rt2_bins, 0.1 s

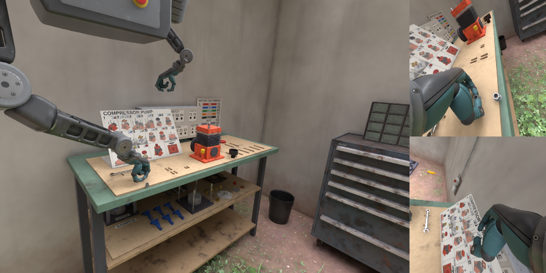R 295 -379 382, 0 1 -100, 65 76 0, 7, tips 17 31 106, 18 62 107, 7 44 74, -10 40 66. L 82 -139 11, -1 0 -100, -46 89 0, 2, tips 18 -34 106, 18 -58 108, 6 -44 68, -10 -40 61. Base. Camera -677 209 425, 71 -66 -24, -67 -74 6

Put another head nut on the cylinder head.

0 128 128 128 128 128 128 239 128 128 128 128 128 128 128 128 128 128 128 128 128 128 136 128 128 128 254 128 128 128 128 128 128 128 128 127 128 128 127 128 128 128
